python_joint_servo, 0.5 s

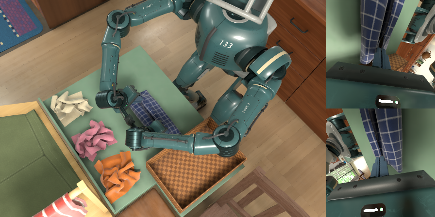R joints 90 11 -101 62 -54 106 -37, 426 -52 48, -65 0 -76, 76 -1 -65, 1. L joints 92 21 -105 69 126 -106 -42, 426 123 45, -65 0 -76, -76 -1 65, 2. Torso joints 248. Base. Camera 734 437 1212, -28 -31 -91, -79 61 4
right.servo_j([1.562, 0.195, -1.759, 1.089, -0.941, 1.843, -0.647])
right.gripper.move(0.001)
left.servo_j([1.603, 0.370, -1.832, 1.203, 2.204, -1.843, -0.734])
left.gripper.move(0.002)
torso.move(0.248)
base.move(0.000, 0.000, 0.000)

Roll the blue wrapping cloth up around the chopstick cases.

right.servo_j([1.596, 0.233, -1.745, 1.179, -0.947, 1.809, -0.605])
right.gripper.move(0.000)
left.servo_j([1.637, 0.408, -1.819, 1.290, 2.191, -1.810, -0.690])
left.gripper.move(0.000)
